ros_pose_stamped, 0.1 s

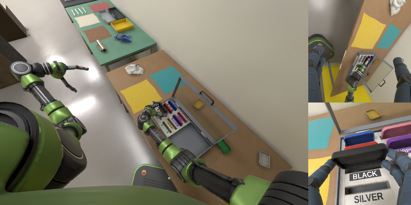R 572 49 937, 58 -61 -54, -76 -65 -8, 91, tips 0 -55 145, 12 57 146, -12 50 147. L 525 553 1207, 31 -45 -84, 78 -39 49, 126, tips 0 75 145, 12 -74 147, -12 -74 147. Base. Camera 102 17 1774, 52 10 -85, 19 -98 0
right_pose: {position: {x: 0.5716, y: 0.0492, z: 0.9373}, orientation: {x: 0.789, y: -0.386, z: 0.447, w: 0.167}}
right_gripper: {position: 0.0915}
right_thumb: {thumb_x: 0.0000, thumb_y: -0.0551, thumb_z: 0.1454}
right_index: {index_x: 0.0115, index_y: 0.0566, index_z: 0.1463}
right_middle: {middle_x: -0.0115, middle_y: 0.0503, middle_z: 0.1472}
left_pose: {position: {x: 0.5251, y: 0.5531, z: 1.2068}, orientation: {x: 0.833, y: 0.475, z: 0.022, w: 0.284}}
left_gripper: {position: 0.1261}
left_thumb: {thumb_x: 0.0000, thumb_y: 0.0752, thumb_z: 0.1454}
left_index: {index_x: 0.0115, index_y: -0.0741, index_z: 0.1465}
left_middle: {middle_x: -0.0115, middle_y: -0.0741, middle_z: 0.1465}
base: {forward: 0.0000, left: 0.0000, turn_left: 0.000}

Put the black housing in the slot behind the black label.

right_pose: {position: {x: 0.5709, y: 0.0491, z: 0.9312}, orientation: {x: 0.795, y: -0.385, z: 0.440, w: 0.162}}
right_gripper: {position: 0.0765}
right_thumb: {thumb_x: 0.0000, thumb_y: -0.0461, thumb_z: 0.1468}
right_index: {index_x: 0.0115, index_y: 0.0457, index_z: 0.1469}
right_middle: {middle_x: -0.0115, middle_y: 0.0452, middle_z: 0.1473}
left_pose: {position: {x: 0.5251, y: 0.5531, z: 1.2067}, orientation: {x: 0.833, y: 0.475, z: 0.021, w: 0.284}}
base: {forward: -0.0001, left: 0.0000, turn_left: 0.000}
